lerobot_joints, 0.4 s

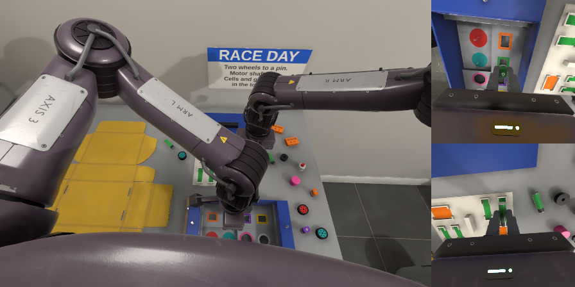R joints 95 18 -119 91 -63 4 -22, 475 -69 46, 0 0 -100, 8 -100 0, 13. L joints 94 3 -114 119 -67 -8 118, 265 -17 58, 0 0 -100, 100 8 0, 14. Torso joints 723. Base. Head 7 57. Camera 125 8 640, 54 7 -84, 12 -99 0
{"right_j1.pos": 95.0, "right_j2.pos": 17.8, "right_j3.pos": -118.6, "right_j4.pos": 90.5, "right_j5.pos": -62.8, "right_j6.pos": 4.4, "right_j7.pos": -22.2, "right_grip.pos": 12, "left_j1.pos": 93.8, "left_j2.pos": 3.1, "left_j3.pos": -114.2, "left_j4.pos": 118.7, "left_j5.pos": -66.8, "left_j6.pos": -8.0, "left_j7.pos": 118.0, "left_grip.pos": 13, "t1.pos": 722.9, "forward.pos": 0.0, "left.pos": 0.0, "turn_left.pos": 0.0, "pan.pos": 6.9, "tilt.pos": 56.9}

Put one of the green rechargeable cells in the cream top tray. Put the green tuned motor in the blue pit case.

{"right_j1.pos": 92.4, "right_j2.pos": 16.9, "right_j3.pos": -119.8, "right_j4.pos": 88.3, "right_j5.pos": -60.9, "right_j6.pos": 2.9, "right_j7.pos": -23.2, "right_grip.pos": 0, "left_j1.pos": 91.2, "left_j2.pos": 2.6, "left_j3.pos": -116.8, "left_j4.pos": 116.5, "left_j5.pos": -65.0, "left_j6.pos": -10.7, "left_j7.pos": 116.2, "left_grip.pos": 0, "t1.pos": 723.0, "forward.pos": 0.0, "left.pos": 0.0, "turn_left.pos": 0.0, "pan.pos": 6.9, "tilt.pos": 56.9}
